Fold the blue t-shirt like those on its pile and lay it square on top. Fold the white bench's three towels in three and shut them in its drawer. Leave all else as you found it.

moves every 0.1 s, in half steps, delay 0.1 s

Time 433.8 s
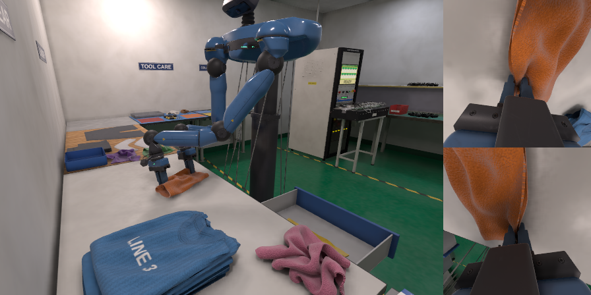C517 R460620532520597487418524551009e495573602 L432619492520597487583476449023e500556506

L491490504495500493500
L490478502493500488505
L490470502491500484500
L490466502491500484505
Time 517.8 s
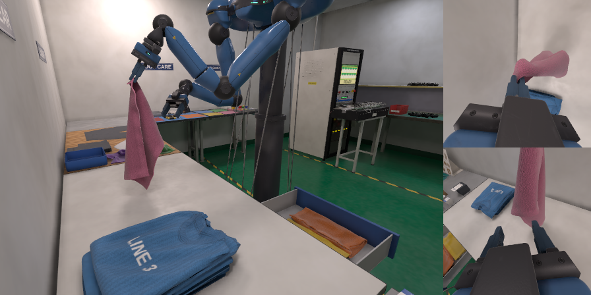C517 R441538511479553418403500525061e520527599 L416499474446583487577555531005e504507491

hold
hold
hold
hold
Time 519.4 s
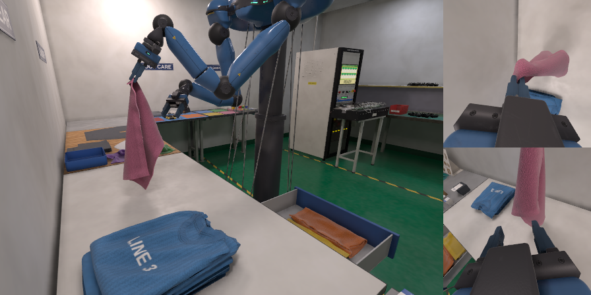C517 R441538511479553418403500525061e520527599 L416499474446583487577555531005e504507491

hold
hold
hold
hold
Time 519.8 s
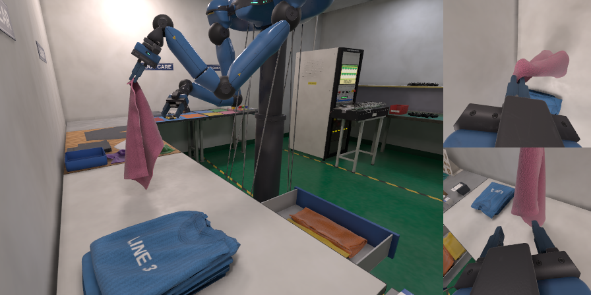C517 R441538511479553418403500525061e520527599 L416499474446583487577555531005e504507491

hold
R492500506500490500500 L507498501498510505500
R485502511500480500500 L512498503498520510500
R481502512498478501500 L513498505499522509500
R482502510498478501500 L513496505499522509500
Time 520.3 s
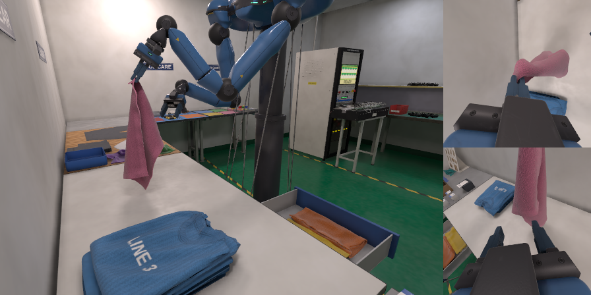C517 R439539512487553416401500516061e517528595 L418499475441580491577559524005e506509491

R482502508499476498500 L513498505499522509500
R482502508499476498500 L513498505498522512500
R483502505498478501500 L513496505498520512500
R484502504498478501500 L513496505499520509500
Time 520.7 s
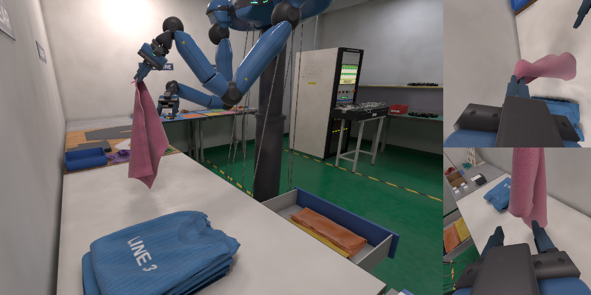C517 R435539514502551414400500498061e508530589 L420499476435576501575565511005e511512489

R486502502500476500500 L513498505499522509500
R485502500500476500500 L513496505498522512500
R484504498497476499500 L513496505498522512500
R484504498497476499500 L513498505498522510500
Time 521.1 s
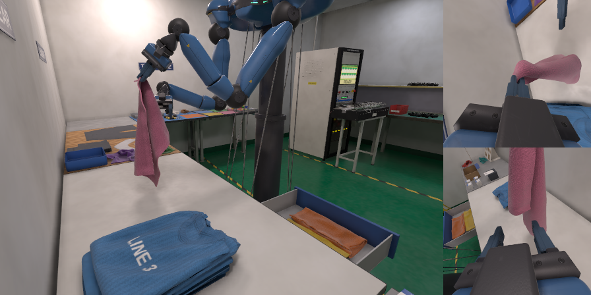C517 R431540514518551416402500480061e497531585 L423498477430570511571571498005e516515487

R484502498499476498500 L512496503498522510500
R484502498499476498500 L513496505500520511500
R483502496498476501500 L515498505500520511500
R482504494498476501500 L515498505498522510500
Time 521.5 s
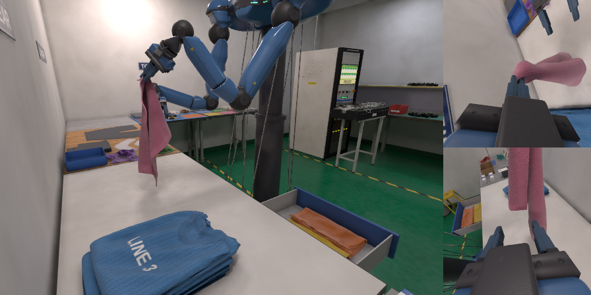C517 R427541514534549420408501461061e484530582 L426497478427565522564576487005e520517485

R483504492497476499500 L513496505498522510500
R483502492497476499500 L513496505500522511500
R483504492500476500500 L513498505500522511500
R483504492500478500500 L512498503499520509500
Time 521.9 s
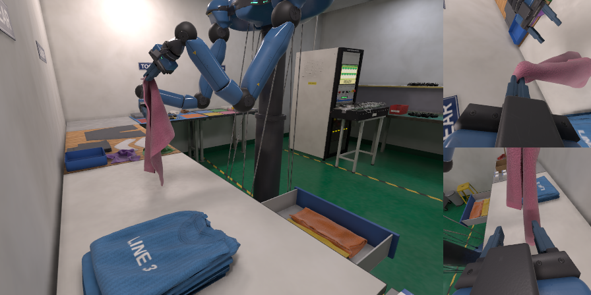C517 R423541512549547427417500445061e472527578 L429497479427560534555580477005e523518483

R491502493500486500500 L507498501499512507500
L503498501
R501498502500500500500
hold
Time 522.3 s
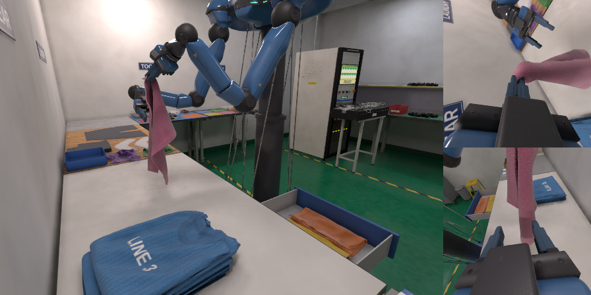C517 R422542511555547431422500437061e465524575 L430497479428557539550582473005e524519482

hold
hold
hold
hold
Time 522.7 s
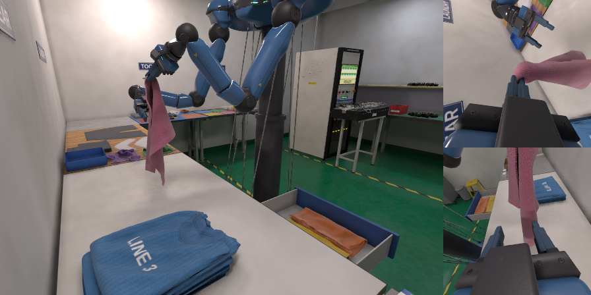C517 R422542511555547431422500438061e465524575 L431497480428557539550582472005e524519482

hold
hold
hold
hold
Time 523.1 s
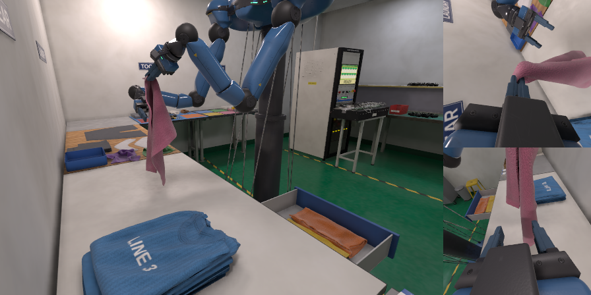C517 R422542511555547431422500438061e465524575 L430497480428557539550582473005e524519482

hold
hold
hold
hold
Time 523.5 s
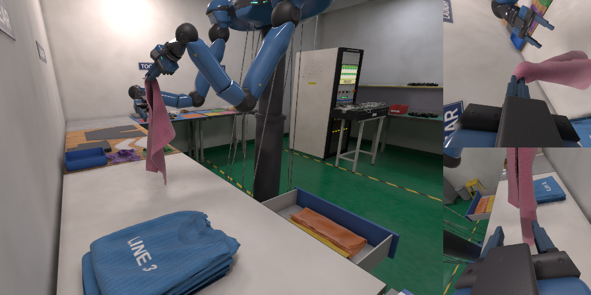C517 R422542511555547431422500438061e465524575 L430497480428557539550582473005e524519482

hold
hold
hold
hold
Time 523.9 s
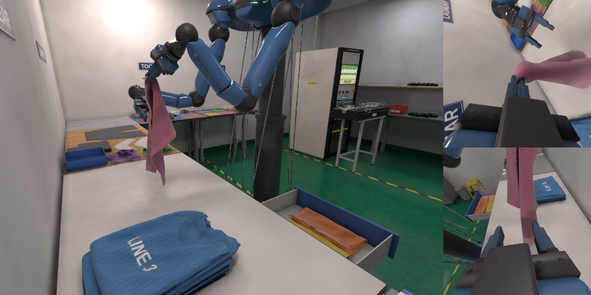C517 R422542511555547431422500438061e465524575 L430497480428557539550582473005e524519482

hold
hold
hold
hold
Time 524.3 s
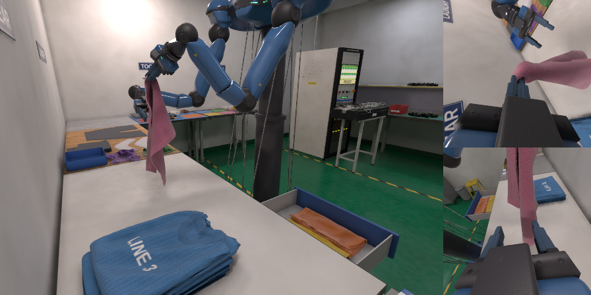C517 R422542511555547431422500438061e465524575 L430497480428557539550582473005e524519482

hold
hold
hold
hold
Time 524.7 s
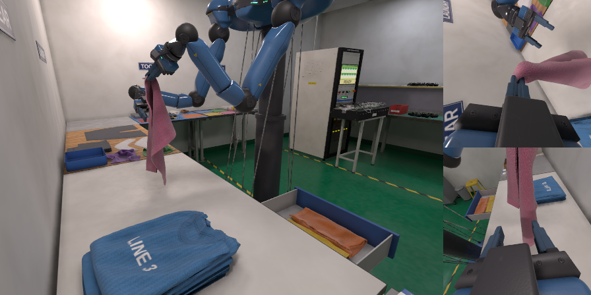C517 R422542511555547431422500438061e465524575 L430497480428557539550582473005e524519482

hold
hold
hold
hold
hold
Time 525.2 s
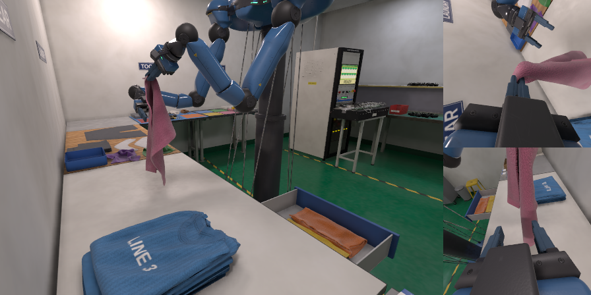C517 R422542511555547431422500438061e465524575 L430497480428557539550582473005e524519482

hold
hold
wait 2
L501500497508490494500
L499500494519480488500
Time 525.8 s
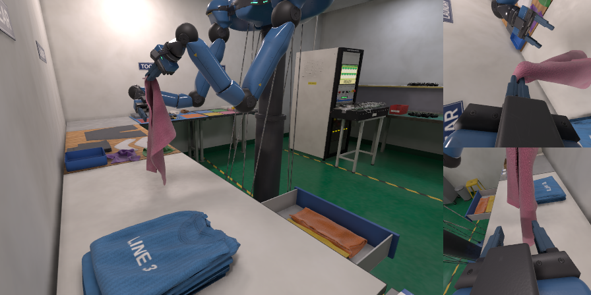C517 R422542511555547431422500438061e465524575 L430497479428557539551582474005e524519482

L499500494522478484500
L499500492522478484500
L499500492522476484500
L499500492523476484500
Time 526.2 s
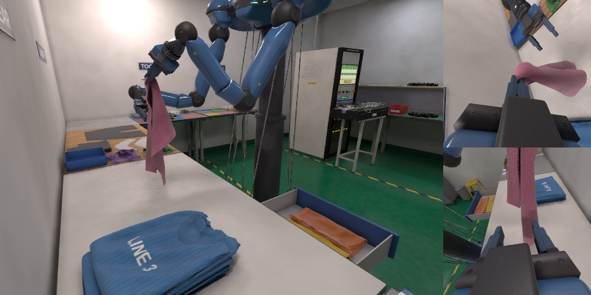C517 R422542511555547431422500438061e465524575 L430497478428560536563577497004e523518481

L499500494523476484500
L499500492522476484500
L499500492522476484500
L499500494523476484500
